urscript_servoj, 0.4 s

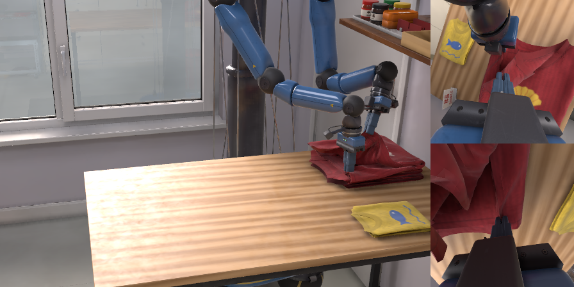R joints -31 31 60 -3 -88 -61, 558 61 65, 8 -1 -100, 100 4 7, 2. L joints 8 6 111 30 -101 -91, 514 164 173, 28 -45 -85, -95 -2 -31, 4. Torso joints 765. Base. Camera 2070 -1130 944, -84 38 -39, 41 91 1
servoj([-0.5432, 0.5485, 1.0421, -0.0476, -1.5314, -1.0644]) # right
rq_move(248) # right
servoj([0.1318, 0.1035, 1.9357, 0.5153, -1.7577, -1.5902]) # left
rq_move(244) # left
set_torso([0.765])
set_base([0.000, 0.000, 0.0000])

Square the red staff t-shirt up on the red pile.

servoj([-0.5566, 0.5257, 1.0860, -0.0377, -1.5635, -1.0105]) # right
rq_move(255) # right
servoj([0.1318, 0.1022, 1.9372, 0.5150, -1.7557, -1.5906]) # left
rq_move(255) # left
set_base([0.000, 0.000, -0.0001])
